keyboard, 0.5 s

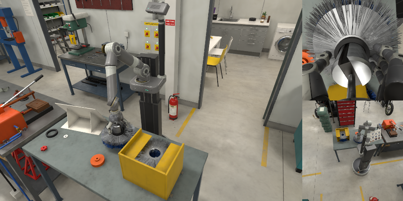R -325 1060 1196, 0 100 0, 81 0 59, 117, tips 0 -72 176, 30 65 179, 0 68 178, -30 65 178. Base. Camera 1192, -2 55 84, 100 4 0

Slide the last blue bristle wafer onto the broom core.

> r5 x3 thumb 0 8 1 index 0 -4 0 middle 0 -5 0 ring 0 -4 0
